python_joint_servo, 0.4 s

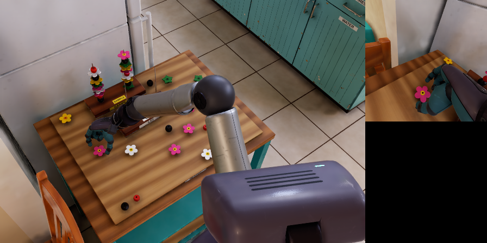R joints 14 49 23 89 48 26 -66, 619 157 46, -15 34 -93, 87 50 4, 35, tips 15 12 125, 15 80 125, 6 44 74, -10 40 66, -21 39 59. Torso joints 665. Base. Camera -91 335 1141, 47 -35 -81, -58 -82 2
arm.servo_j([0.244, 0.856, 0.402, 1.558, 0.834, 0.450, -1.145])
arm.gripper.move(0.035)
arm.move_thumb(0.015, 0.012, 0.125)
arm.move_index(0.015, 0.080, 0.125)
arm.move_middle(0.006, 0.044, 0.074)
arm.move_ring(-0.010, 0.040, 0.066)
arm.move_little(-0.021, 0.039, 0.059)
torso.move(0.665)
base.move(0.000, 0.000, 0.000)

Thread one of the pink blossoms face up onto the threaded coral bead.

arm.servo_j([0.255, 0.889, 0.419, 1.557, 0.841, 0.425, -1.175])
arm.gripper.move(0.026)
arm.move_thumb(0.015, 0.018, 0.125)
arm.move_index(0.015, 0.072, 0.125)
arm.move_ring(-0.010, 0.041, 0.065)
